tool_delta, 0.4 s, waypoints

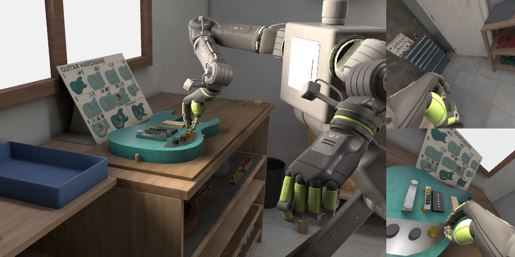R 1 408 1378, -5 100 6, -59 -8 81, 2, tips 15 37 124, 23 54 125, 6 55 125, -10 43 56, -22 42 51. L 171 310 564, 0 100 0, 81 0 58, 11, tips 17 -28 106, 17 -65 108, 7 -44 74, -10 -40 66, -21 -39 59. Base. Camera 496, 0 29 96, 100 -1 0

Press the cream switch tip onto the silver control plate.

R500499511500500500498t501517494i498492497m499492496r500500500l500500500 L500500500500500501500t500500500i501500500m500500500l499500500 B500500501
